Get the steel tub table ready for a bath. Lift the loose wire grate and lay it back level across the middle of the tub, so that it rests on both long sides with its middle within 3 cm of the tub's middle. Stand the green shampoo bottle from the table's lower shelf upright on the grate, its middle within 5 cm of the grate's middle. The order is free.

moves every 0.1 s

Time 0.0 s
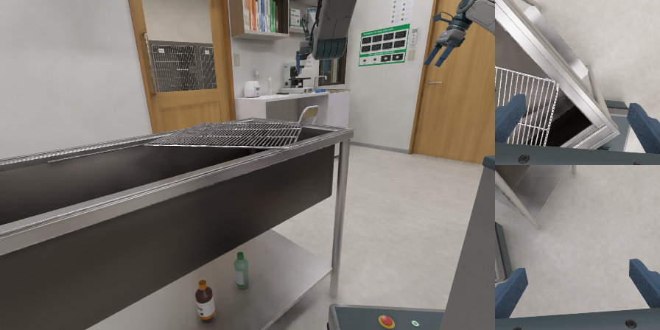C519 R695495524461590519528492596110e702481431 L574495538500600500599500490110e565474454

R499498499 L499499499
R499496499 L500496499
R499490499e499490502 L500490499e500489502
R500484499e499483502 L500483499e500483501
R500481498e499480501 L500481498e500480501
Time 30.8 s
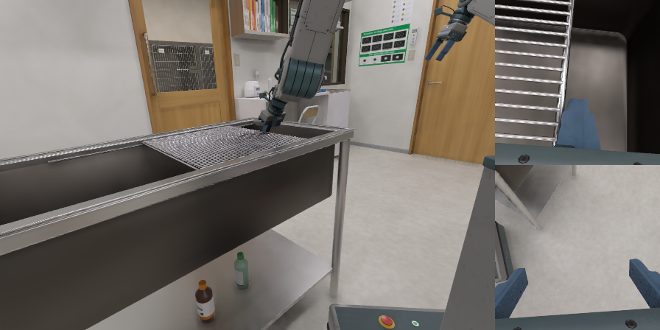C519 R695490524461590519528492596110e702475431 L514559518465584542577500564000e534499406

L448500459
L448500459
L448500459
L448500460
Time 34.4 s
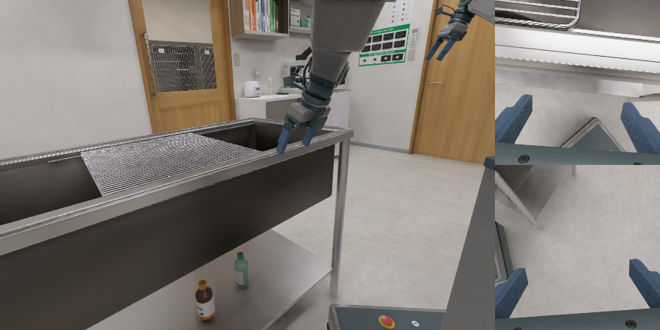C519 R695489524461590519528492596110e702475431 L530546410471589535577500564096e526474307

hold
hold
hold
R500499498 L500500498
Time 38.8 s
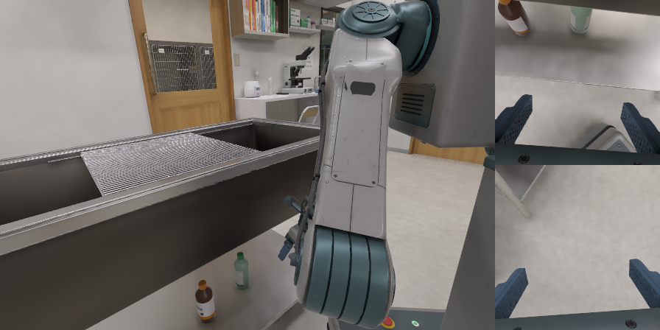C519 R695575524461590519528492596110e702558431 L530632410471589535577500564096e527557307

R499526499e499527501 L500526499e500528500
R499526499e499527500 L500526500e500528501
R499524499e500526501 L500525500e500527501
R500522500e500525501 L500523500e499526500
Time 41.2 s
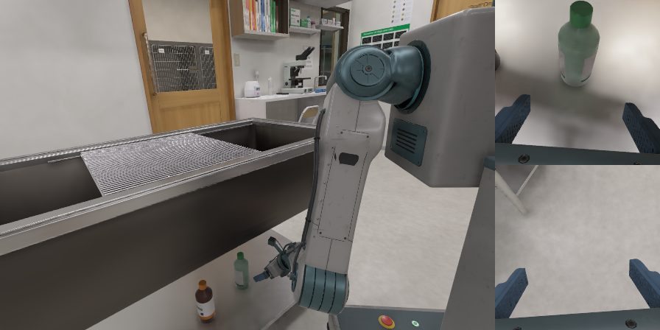C519 R695589524461590519528492596110e702575431 L506685449444569545563501578100e533599345

L490511516
hold
hold
hold
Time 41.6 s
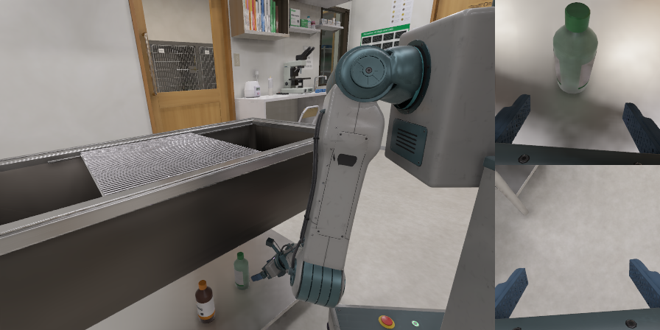C519 R695589524461590519528492596110e702575431 L505687451443568545562500578100e533600350

L500499500
hold
hold
L500499501
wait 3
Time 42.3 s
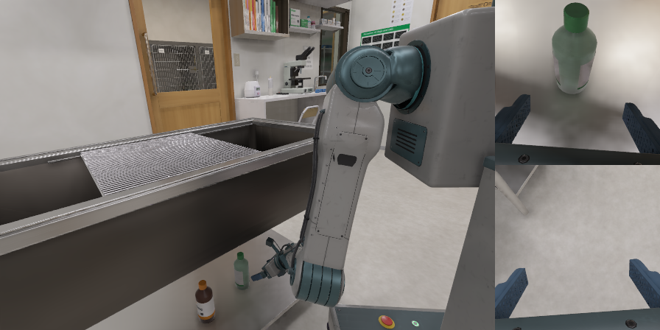C519 R695589524461590519528492596110e702575431 L505687452443568545562500578100e533601350

L486509509
L472519519
L460526527
L458527529
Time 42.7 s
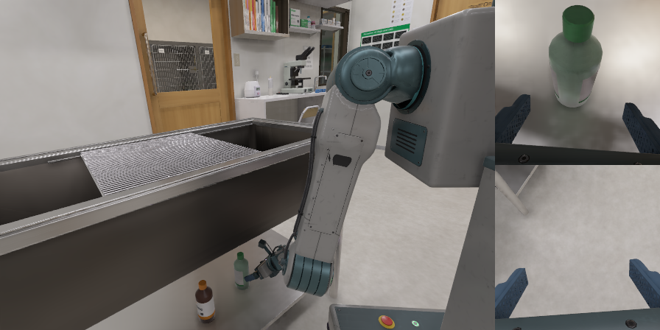C519 R695589524461590519528492596110e702575431 L496693458443568546562500578100e530601358

L459522529
L463516528500500500484
L471510522
L480506516500500500460
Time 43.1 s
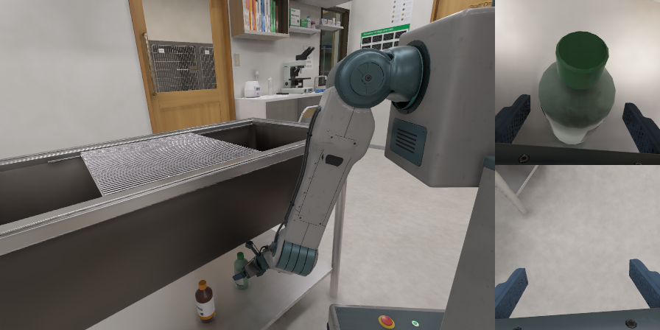C519 R695589524461590519528492596110e702575431 L484699466443568546562500578100e525602373

L488502509500500500460
L494499504500500500460
L498499501500500499460
L500498501500500500460
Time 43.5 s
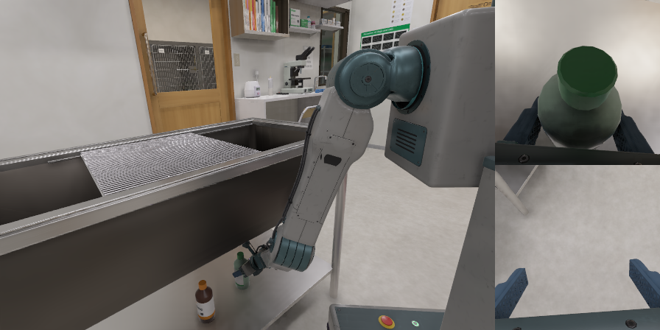C519 R695589524461590519528492596110e702575431 L481700468443568545562500578064e524601376

L500498501500500500490
L501499501500500500490
L501499500501500500490
hold
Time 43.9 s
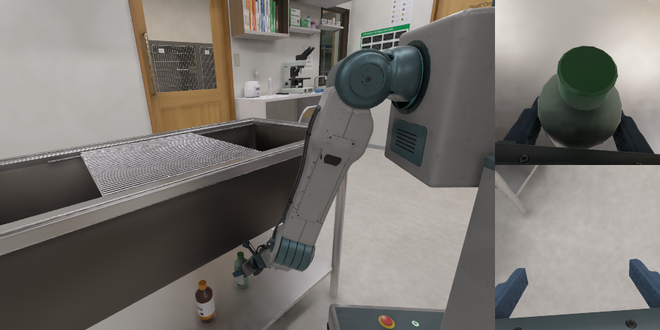C519 R695589524461590519528492596110e702575431 L481700468443568546562500578064e524601377

hold
hold
hold
L500498500
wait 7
L501493500
L502488499
L504480496500500500500
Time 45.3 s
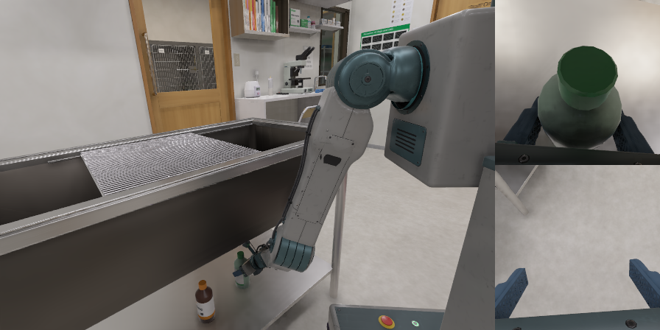C519 R694590524461590519528492596110e702575431 L482699468443568546562500578064e524601375

L508475491
L519471479500499500500
L529471466501497500500
L535472455501496500500
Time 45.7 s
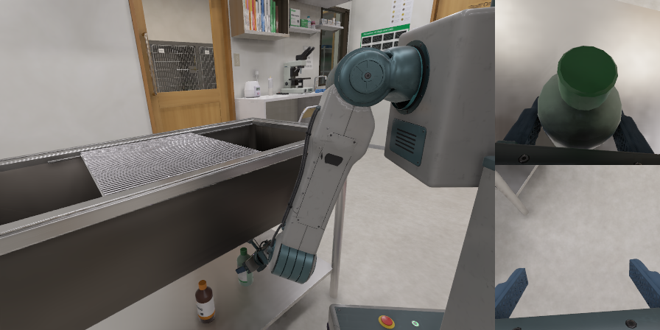C519 R694589524461590519528492596110e702575431 L485692464443569545562500579064e523600364

L535473450501495501500
L533474449500495501500
L532474447500495501500
L530474446500495501500
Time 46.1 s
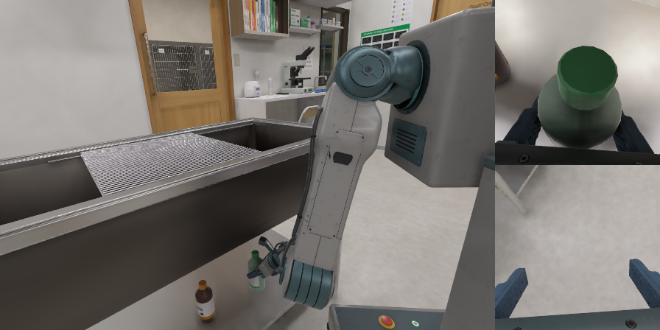C519 R695589524461590519528492596110e702575431 L498683448440568542557500582064e527598345

L529474445500495501500
L527474445500495501500
L526474444500495500500
L525473444501495500500
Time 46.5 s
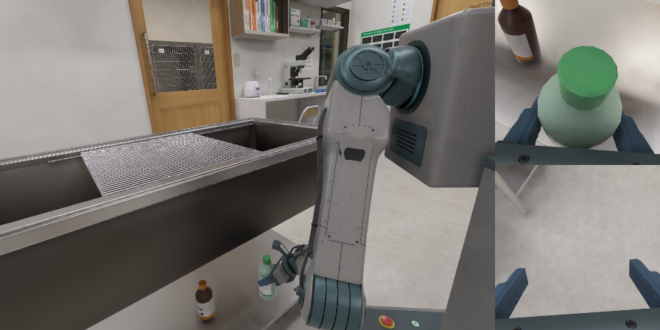C519 R695589524461590519528492596110e702575431 L509674428437568538552501585064e534592328

L523471444501494500500
L521467445500494500500
L518464446500494500500
L513459449500493499500
